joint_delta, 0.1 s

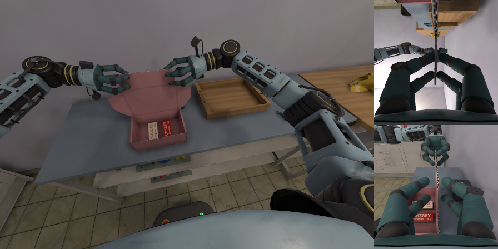R joints 74 42 -65 80 142 -61 21, 553 -42 258, 1 97 -25, 100 0 2, 20, tips 18 -18 131, 19 18 131, -19 19 131, -19 -18 131. L joints 78 50 -71 77 -28 68 13, 553 109 257, 0 -97 -24, 100 -1 2, 4, tips 19 12 128, 19 -8 127, -19 -8 127, -19 9 127. Torso joints 599. Base. Camera 128 -15 512, 60 -13 -79, -21 -98 0

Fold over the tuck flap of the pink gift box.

R500501500501500501500502t500499500i500502500m500501500r500498500 L500500500501500498500518t500507503i500489504m500489504r500511505 B500500500
